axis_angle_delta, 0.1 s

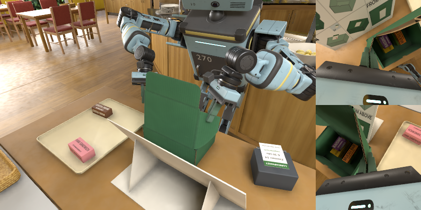R 616 -71 956, 55 41 -73, 66 -75 8, 2. L 628 231 1001, 34 -21 -92, -67 -74 -8, 2. Base. Camera 1167 446 1419, -65 -53 -54, -61 79 -3

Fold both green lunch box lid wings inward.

right position: -0.9 1.1 -0.5; rotation: 0.13 -0.02 -0.99 8.6; gripper: 0.0
left position: -0.7 -0.7 -0.5; rotation: -0.14 -0.09 0.99 9.2; gripper: 0.0
base: 0.0 0.0 0.0
